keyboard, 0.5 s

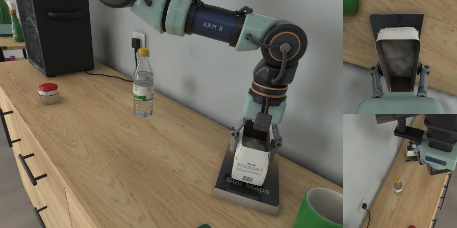R 197 304 431, 0 100 1, -94 0 33, 65. Base. Camera 380, 3 46 89, 100 -7 0

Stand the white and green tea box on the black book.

> d6 f14 s4 e1 x2
